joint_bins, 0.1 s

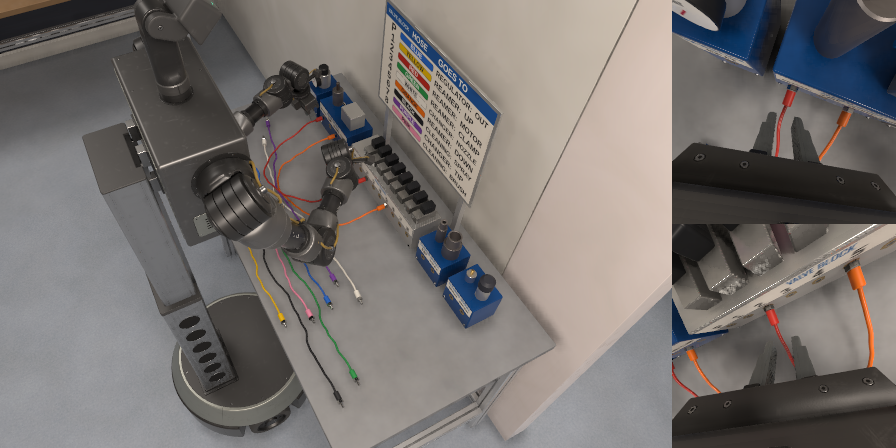R joints 24 -6 -45 80 -30 -78 88, 502 71 93, 34 17 -93, -17 -96 -24, 22. L joints 12 2 20 94 1 -91 -14, 516 403 91, 26 5 -97, 14 -99 -2, 23. Torso joints 936. Base. Camera -50 -907 1437, 26 51 -82, 89 -45 0

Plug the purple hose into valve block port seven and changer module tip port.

122 132 126 139 135 119 136 52 124 133 121 132 135 123 142 52 128 128 128 128
